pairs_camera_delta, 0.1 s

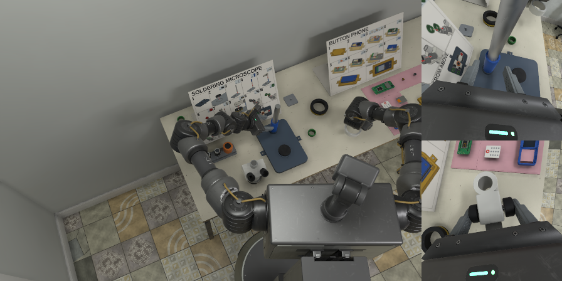R 718 -99 1810, 49 -4 87, 68 64 -35, 84. L 264 -82 1774, 75 -2 66, 39 82 -41, 53. Base. Camera 1704, -6 -43 -90

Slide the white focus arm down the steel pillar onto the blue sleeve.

R: position x=-40 y=-4 z=-28 rotation rx=-1.9 ry=-3.3 rz=-4.7 grip=-14 | L: position x=-23 y=+1 z=-45 rotation rx=-2.2 ry=-3.2 rz=+1.3 grip=+4 | base forward=+0 left=+0 turn_left=+0.0
